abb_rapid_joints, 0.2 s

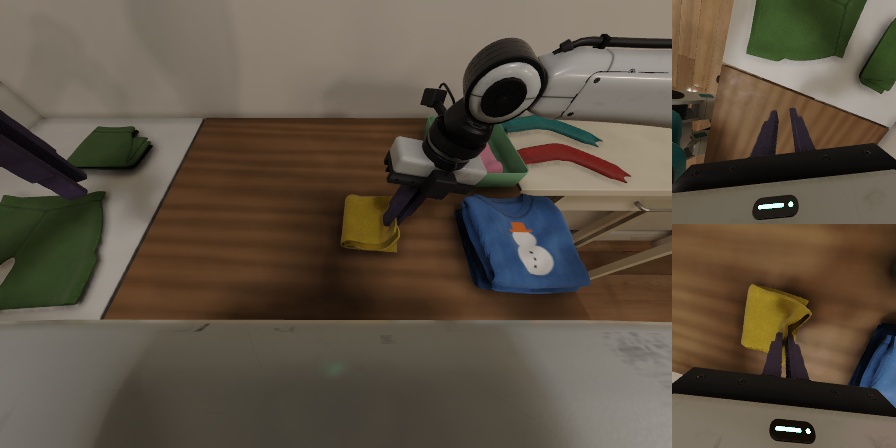R joints 100 45 -99 120 98 -73 74, 380 -111 52, 0 21 -98, 0 -98 -21, 7. L joints 124 79 -99 115 105 -107 -23, 360 386 178, 4 0 -100, 87 50 4, 22. Torso joints 269. Base. Head 0 58. Camera 138 0 423, 53 0 -85, 0 -100 0
T_ROB_R: MoveAbsJ [99.7,45.2,-98.9,120.1,98.5,-73.3,73.7], vmax, fine, tool0;
T_ROB_R: g_MoveTo 7.1;
T_ROB_L: MoveAbsJ [124.0,79.5,-99.3,115.0,104.5,-107.2,-23.1], vmax, fine, tool0;
T_ROB_L: g_MoveTo 22.5;
Set_torso [268.7];
Set_base [0.0,0.0,0.0];
Set_head [0.1,58.3];

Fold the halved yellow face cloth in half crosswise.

T_ROB_R: MoveAbsJ [100.0,42.6,-100.2,119.4,97.0,-75.4,75.8], vmax, fine, tool0;
T_ROB_R: g_MoveTo 5.7;
